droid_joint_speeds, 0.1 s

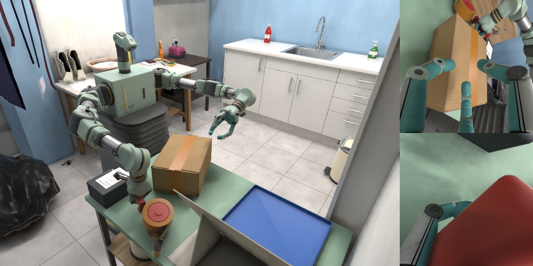R joints 102 37 -121 54 -93 103 72, 581 -366 803, -18 10 -98, 8 99 9, 22, tips 0 2 137, -13 -10 91, 33 -19 83. L joints 88 17 -69 43 -76 95 -99, 647 4 981, -8 -89 -45, -4 -45 89, 40, tips 0 28 147, 24 -14 147, -25 -14 147. Torso joints 217. Base. Camera 1230 -787 1544, -56 66 -50, 76 65 1

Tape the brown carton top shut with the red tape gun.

[-0.05, -0.13, -0.08, -0.22, 0.02, 0.18, -0.18, 0.96, 0.000, -0.081, 0.030, -0.252, -0.129, 0.079, 0.270, -0.161, 0.080, 0.00, 0.00, 0.00, 0.00, 0.00, 0.00, 0.00, 0.72, 0.000, 0.000, 0.000, 0.000, 0.000, 0.000, 0.000, 0.000, 0.000, 0.000, 0.000, 0.000, 0.00]
